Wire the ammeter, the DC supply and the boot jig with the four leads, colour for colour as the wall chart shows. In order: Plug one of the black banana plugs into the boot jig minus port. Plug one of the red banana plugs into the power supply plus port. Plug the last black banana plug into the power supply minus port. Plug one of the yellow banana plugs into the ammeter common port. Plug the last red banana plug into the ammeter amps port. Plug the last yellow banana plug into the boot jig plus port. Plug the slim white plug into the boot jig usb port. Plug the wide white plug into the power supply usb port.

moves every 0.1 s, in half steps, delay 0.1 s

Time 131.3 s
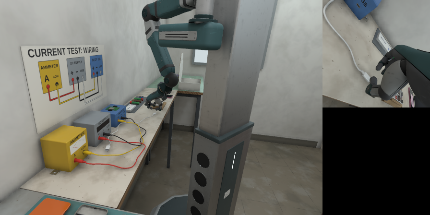C519 R493595515512595527409499541011t518528606i517565608m507543574e485466522

R500532500
R500524500
R500514500
hold
Ri500501500
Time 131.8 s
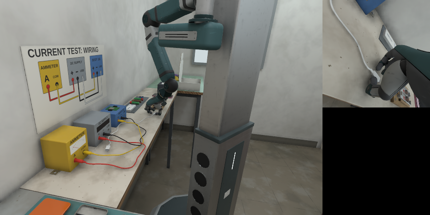C519 R493603515512595527409499541010t518528606i518564607m507543574e486473521

R502502500500500498500i500501501
hold
Ri500501501
Rt500505500i500496501
hold
R500504500
Ri501496501
Rt500502500i500496501
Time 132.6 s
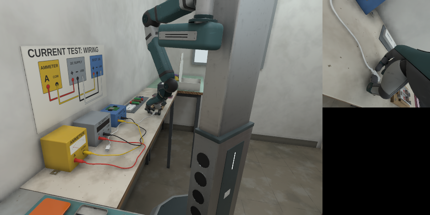C519 R493603515512595527409500541005t518533606i518562607m507543574e486473521

Ri500496501
R503504497t500502500i500496501
Rt500499500i500499500
Rt500501499i500498499m500500499
Rt501504498i501496498m500500497
